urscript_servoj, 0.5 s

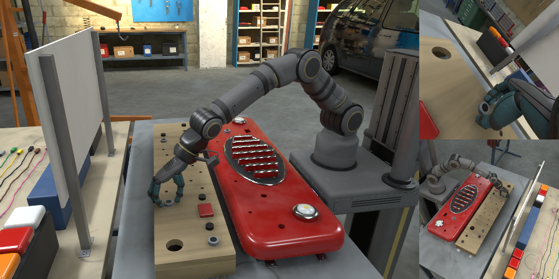R joints -16 40 4 77 -15 26 18, 621 193 918, 0 0 -100, 98 20 0, 30, tips 12 18 104, 18 61 105, 3 61 105. Torso joints 520. Base. Camera 623 846 1374, -15 -90 -41, -99 16 0
servoj([-0.2859, 0.7033, 0.0654, 1.3480, -0.2546, 0.4590, 0.3110])
rq_move(159)
set_thumb([0.012, 0.018, 0.104])
set_index([0.018, 0.061, 0.105])
set_middle([0.003, 0.061, 0.105])
set_torso([0.520])
set_base([0.000, 0.000, 0.0000])

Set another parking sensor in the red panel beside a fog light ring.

servoj([-0.2867, 0.7075, 0.0645, 1.3477, -0.2552, 0.4571, 0.3119])
rq_move(196)
set_thumb([0.012, 0.024, 0.104])
set_index([0.018, 0.054, 0.106])
set_middle([0.003, 0.054, 0.105])
set_base([0.000, 0.000, 0.0001])
